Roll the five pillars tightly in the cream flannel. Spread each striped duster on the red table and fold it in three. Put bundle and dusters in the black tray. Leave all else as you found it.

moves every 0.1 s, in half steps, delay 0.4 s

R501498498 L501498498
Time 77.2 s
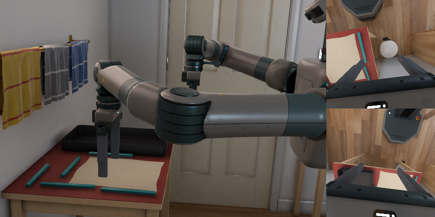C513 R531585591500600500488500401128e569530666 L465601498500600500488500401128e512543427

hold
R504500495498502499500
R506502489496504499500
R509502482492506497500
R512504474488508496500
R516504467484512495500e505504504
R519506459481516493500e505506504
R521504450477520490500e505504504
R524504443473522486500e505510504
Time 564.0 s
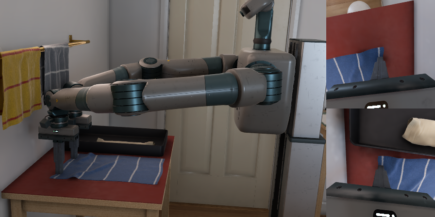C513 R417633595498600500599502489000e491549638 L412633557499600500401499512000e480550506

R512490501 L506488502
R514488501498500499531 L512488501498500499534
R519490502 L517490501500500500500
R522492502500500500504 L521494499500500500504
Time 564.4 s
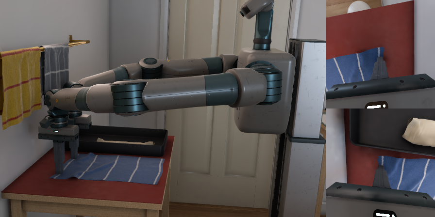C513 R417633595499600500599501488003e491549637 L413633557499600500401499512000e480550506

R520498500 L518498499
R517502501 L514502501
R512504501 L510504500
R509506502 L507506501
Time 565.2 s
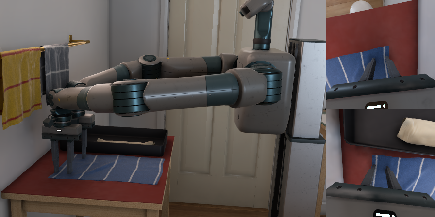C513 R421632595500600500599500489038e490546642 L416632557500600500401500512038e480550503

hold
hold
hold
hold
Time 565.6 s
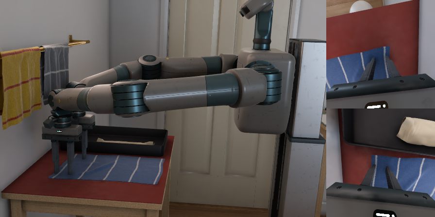C513 R421633595500600500599500489038e490546643 L416633557500600500401500512038e481550503

R502500501
hold
hold
hold
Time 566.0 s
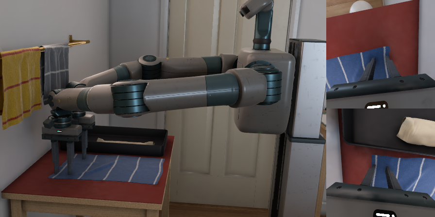C513 R421633595500600500599500489038e490546643 L416633557500600500401500512038e481550503

hold
R503502502 L502502501
L502504501
R503504502 L502506501
L502508501
hold
L502506501
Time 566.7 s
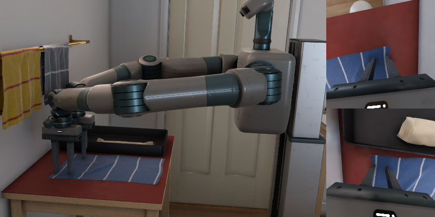C513 R421633595500600500599500488038e490547642 L416633557500600500401500512038e481550503

hold
hold
R503506502500500500495 L504506501500500500495
hold
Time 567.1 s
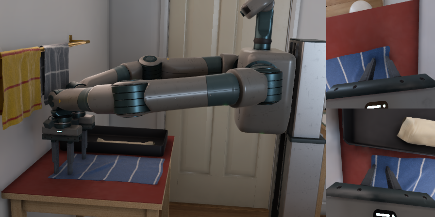C513 R421633595500600500599500489038e490547642 L416633557500600500401500512038e481551503

R504504501
hold
L504504501
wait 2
L504506501
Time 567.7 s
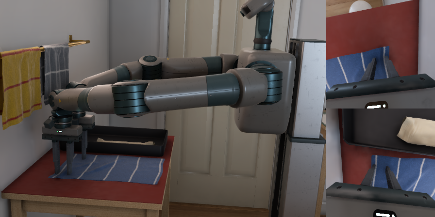C513 R421633595500600500599500488038e490547642 L416633557499600500401499512033e481551503

R504506501498500499496 L504506501501500498496
R506504502
hold
L504506501498500499500
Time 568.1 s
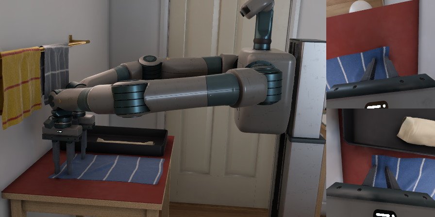C513 R421633595500600500599501488033e490547642 L416633557499600500401499512033e481551503

R506506502500500500495 L504506501498500499495
L507506501
R506504502
hold
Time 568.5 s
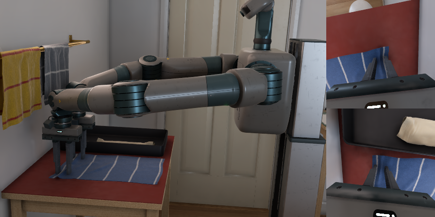C513 R421633595500600500599500488029e490547643 L416633557500600501401500512029e481551502

R506506502501500498496 L506504499500500500496
hold
R506504502 L506506499
hold
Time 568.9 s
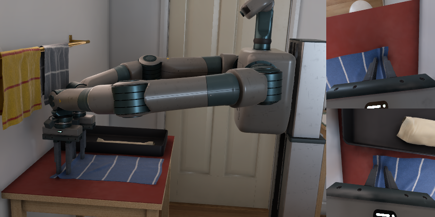C513 R421633595499600500599501489024e490547643 L416633557499600500401499512025e481551502

R506506502498500499496 L506506502500500497496
R507506501
L506506502
hold
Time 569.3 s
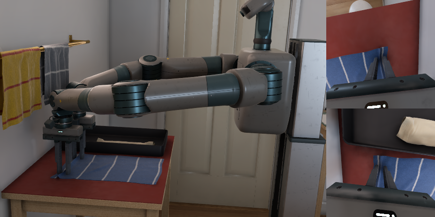C513 R421633595499600500599501489020e490547643 L417633557499600500401499511021e481551502

R507506501500500500495 L507506501498500499495
R509504502
hold
R506506502
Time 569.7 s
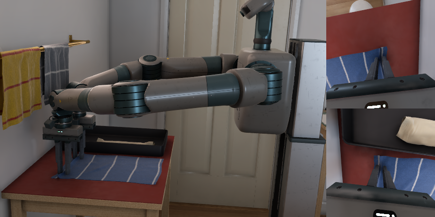C513 R421633595499600500599501489016e490547643 L417633557500600500401500511017e481551502

R506506502500500497497 L507506501500500500497
hold
hold
hold
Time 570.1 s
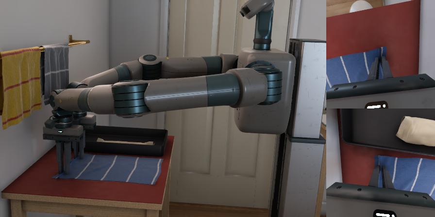C513 R422633595499600500599501488012e490546644 L417633557500600500401500511012e481551502

R508506503500500500495 L506506502500500497495
R509506502 L507506501
hold
hold
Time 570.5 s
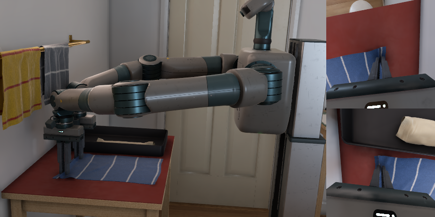C513 R422633595500600500599500489008e490546644 L417633557499600500401499511008e481551501

hold
hold
R506504502
hold
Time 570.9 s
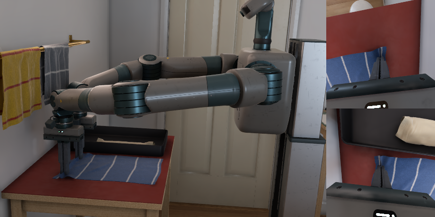C513 R422633595499600500599501488002e490546644 L417633557500600500401500511002e481551501

hold
R509494502 L507496501
R510482503 L509484502
R513464503 L513466503
R516446502 L516448502
R523440503 L525440504
R533442503 L532442502
R543450503e500456530 L542450502
R549458502 L547458501
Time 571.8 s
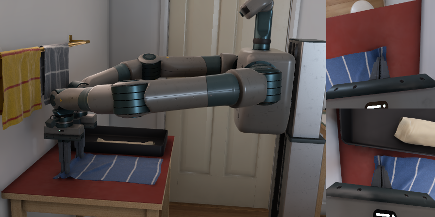C513 R423631595500600500599500489002e489544646 L418632557500600500401500511002e481550501

R556466503 L554464502
R559474502 L560472501
R562482502 L563482501
R563490503 L563490501
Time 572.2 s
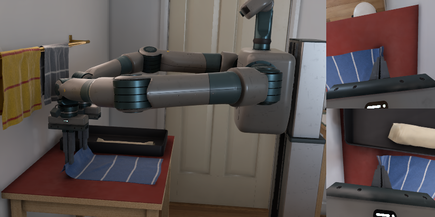C513 R427622595499600500599501489002e489537652 L423622557500600500401500511002e483545497

R564498502e504484528 L563498501e512492474
R564506502e503488525 L563506501
R563516501e503494520 L562516502
R559524502 L559524502
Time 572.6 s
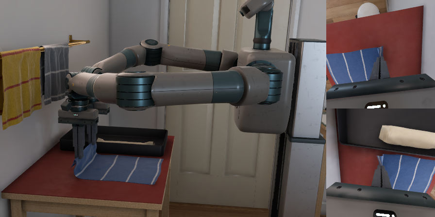C513 R437617595499600500599501489002e490529661 L433617557500600500401500511002e486542489

R554534502 L554534502
R547540501 L547540501
R540548501 L540546501
R533550503 L533550503
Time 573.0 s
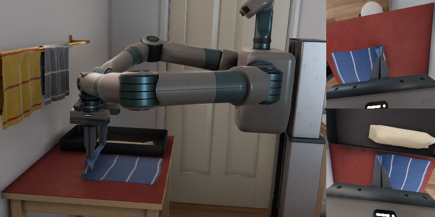C513 R448619595499600500599501489002e491527665 L443619557500600500401500511002e488542485

R523544503 L524544501
R516534502 L516534502
R509520502 L509520502
hold
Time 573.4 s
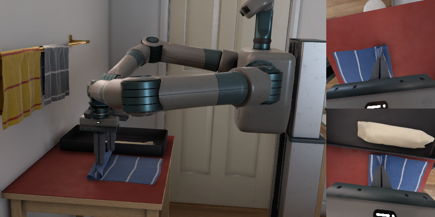C513 R454625595499600500599501489002e491529666 L449625557500600500401500511002e489545483

L503502500
hold
hold
hold
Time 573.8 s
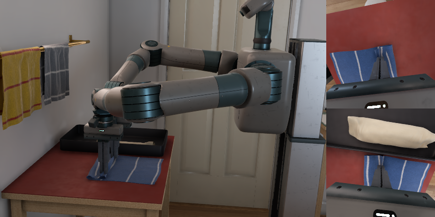C513 R457631595500600500599500489002e491533667 L452632557500600500401500511002e490549482

hold
hold
R502500501
R500500500
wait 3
R506498502500500500510e499498494 L506496502500500500510
R509496502500500500519 L510496500500500500519
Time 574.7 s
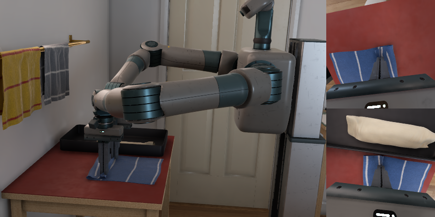C513 R457632595500600500599500489002e491533667 L453632557500600500401500511002e490549482

R514496501 L514496501
R518496499500500500514 L517496501499500502514
R521496499 L520496500
R521494499500500500511 L521494499500500500511
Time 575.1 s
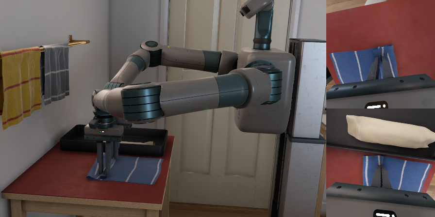C513 R457632595500600500599500489017e491533667 L453632557500600500401500511021e490549482

R521490499 L521490499
R520486500 L521486499
R516478499 L517478501e502484494
R512470501e504482505 L512470501
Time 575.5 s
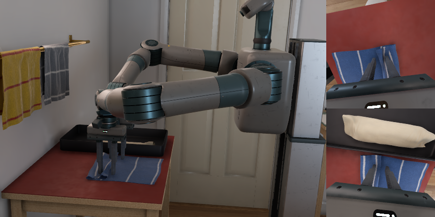C513 R460632594500600500599500489046e491531667 L455632556500600500401500511046e490549481

R507466501 L506466502
R503466502 L504466501500500500503
L502478501
R502488501 L502488501
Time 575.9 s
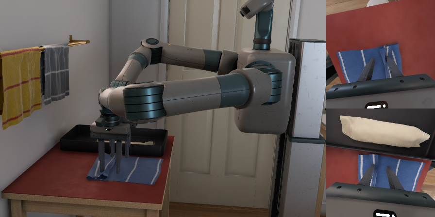C513 R463629594500600500599500489046e491529668 L458629556500600500401500511046e491546479

hold
hold
hold
hold
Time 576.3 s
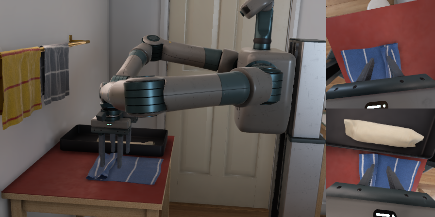C513 R463625594500600500599500489046e492526668 L459625556500600500401500511049e491544479

hold
R499504502499500502496 L496502502499500502493
R492508501500500503484 L490508503499502504481
R486516502499500504500 L485514503
R482520501501500506500 L482520507501502506500
R484526501501500506500 L485524506501500506500
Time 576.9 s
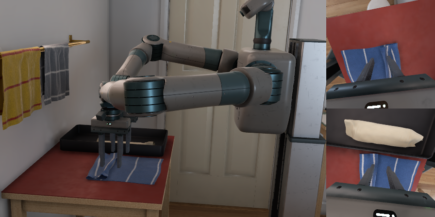C513 R463625594500600500599500489042e492526668 L458625556500600500401500511048e491544479

R490528500501500506500 L489526504
R496526502 L495524504499500504500
R499520502500500503497 L499518502500500503497
R502510501499500502500 L500510503
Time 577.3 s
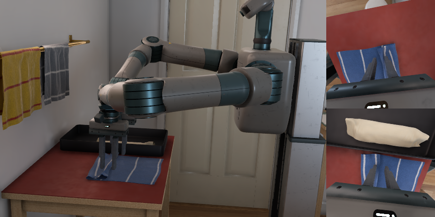C513 R460627594498600500599502489030e491528668 L456627557498600500401498512030e491545480

L502504501
hold
hold
hold
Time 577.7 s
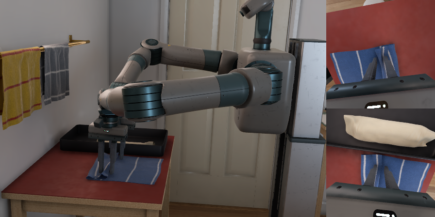C513 R459632594496600501599504489027e491531666 L455632557496600500401496512027e491548480

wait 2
R499498502500500500495 L502498501499500502495
R498498503500500500490 L499498502499500502490
R496500502 L496498502
R496500502500500500494 L493498502500500500493
R496498502
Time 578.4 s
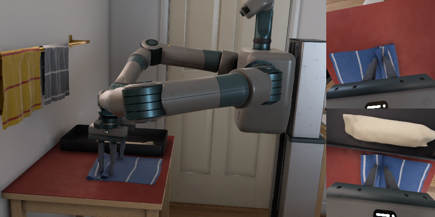C513 R459632594496600500599504489027e491531667 L454632557496600501401496512027e491548480

R496498502500500500494 L496498502500500500495
R493498502500500500494 L495498504500500500495
R493498502 L493500502
hold
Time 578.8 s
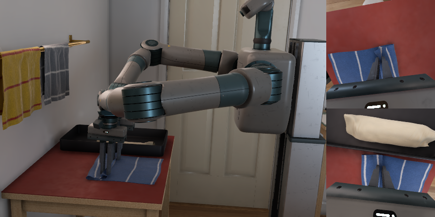C513 R458632594496600500599504489011e491531667 L453632557495600500401495512010e490548480

R499498502
hold
hold
R502488501e501490498 L502488501
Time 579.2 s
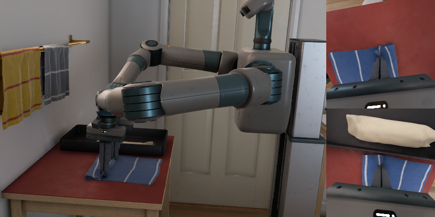C513 R457632594496600500599504489002e491532666 L452632557496600500401496512003e490548481

R500476503498500499500 L502474501500500497500
R500458503500500497500 L500458500499500494500
R502446504499502494500 L502446501499498494500
R502438504 L503438500499498494500
R503436502499500494500 L504436501
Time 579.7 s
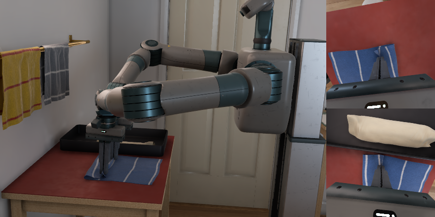C513 R457631594496600500599504489002e491530666 L452631557496600500401496512003e490547481

R504434501500500497500 L504434501500500497500
R506436502e508464503 L507436501
R507436501 L507436501
R509436502 L509436502
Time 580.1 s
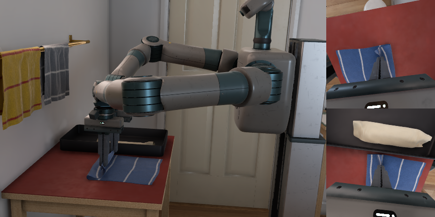C513 R457622594499600500599501488002e491526668 L452622557499600500401499511003e490543481

R512436501 L510434500
R514438501 L514436501
R518438499 L518438499
R523438500e510464503 L523440500e505466496
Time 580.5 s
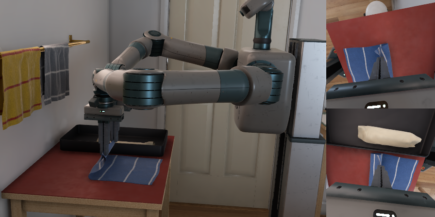C513 R457611594499600500599500488002e493520668 L453611557500600500401500511003e490538481

R526440500e512462504 L526440500
R526440500 L527440498
R531444499 L530442498
R532444497 L532446497
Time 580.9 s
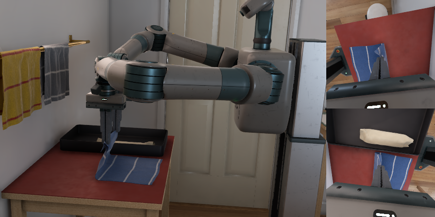C513 R460601594499600500599500488002e495514670 L455601557500600500401500511003e491533479

R538448497 L537448498
R540452498 L540452498
R537460498 L537460498
R530470500 L528468499
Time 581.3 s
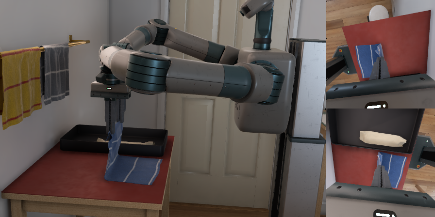C513 R463593594499600500599501488002e496509670 L459593556500600500401500511003e493528478

hold
R509490502 L509490502
R504496501
hold
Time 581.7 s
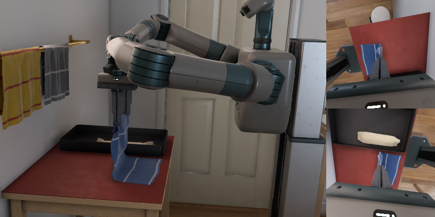C513 R469586593499600500599501488002e498503672 L465586555499600500401499511003e495525476

hold
hold
hold
hold
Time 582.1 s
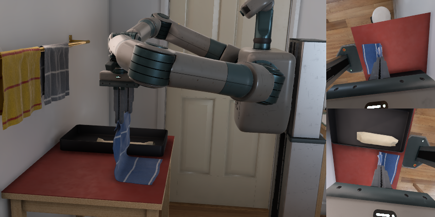C513 R471584593500600500599500488002e499502672 L466584555500600500401500511003e495524476

hold
hold
hold
R510488500e504490498 L513494500
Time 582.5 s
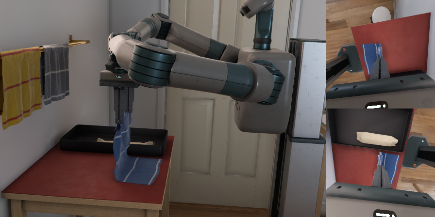C513 R471584593500600500599500488002e499502672 L466584555500600500401500511003e495524476

R518478499 L525492497
R530480498 L539502495
R541494496 L549520495
R549516495 L552536495
R552534495 L552544498e508518483
R554544496 L551546496
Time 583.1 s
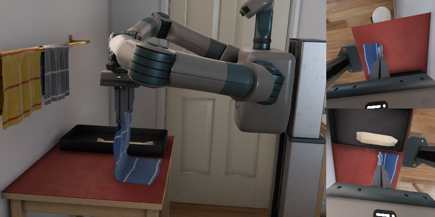C513 R472582593500600500599500488002e500500672 L468584555500600500401500511003e496523475

R555548497 L554546496
R556548496e494512495 L554546496
R556550496e493512492 L554546496
R556550496e493512489 L554546496
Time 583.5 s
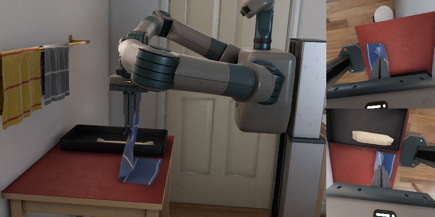C513 R479584592499600500599501488002e500499672 L475588554499600500401499511003e497525472

R556550496 L554548496
R556550496 L554548496
R555550497 L552548498
R554550496 L554546496
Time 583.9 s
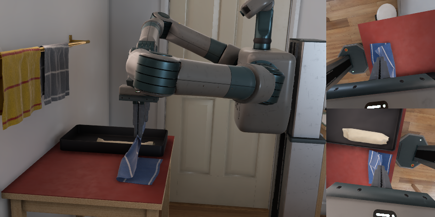C513 R487593591499600500599501488002e499501671 L484596553500600500401500511003e499529470

R554548496 L551544496
R546540495 L544538496
R535532497 L532530497
R514528501 L516526499
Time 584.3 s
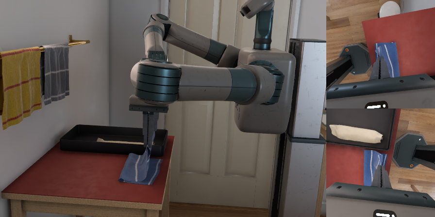C513 R496601590499600500599501488002e498503669 L492605552500600500401500511003e499533468

R496530502e492520497 L498528503
R474536505e490528500 L476532504
R455542506e489534504 L464536505
R445546508 L455538506
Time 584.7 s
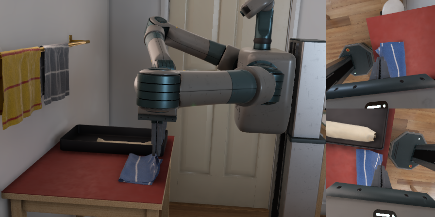C513 R504609589499600500599501488002e496507666 L499612551500600500401500511003e500538467

R443546509 L451538508e490518510
R443546509 L451538508e487516513
R443548509 L449540506
R443552509 L452542506
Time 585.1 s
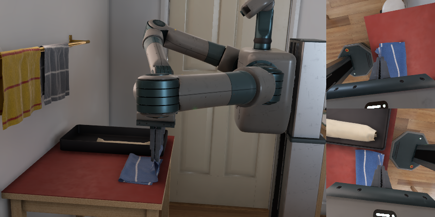C513 R501614589500600500599500488002e495510665 L497617552500600500401500511003e499541468

R447550507 L454542507
R457542507 L462536506
R468532506 L474528505
R482518504 L485514503
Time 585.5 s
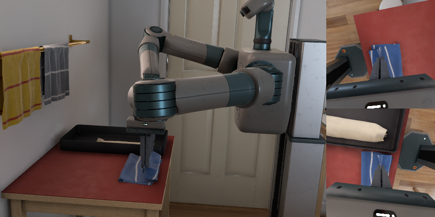C513 R489624590500600500599500488002e493520666 L487625553500600500401500511003e497545470

R492508504 L494508501
R499502502
hold
hold
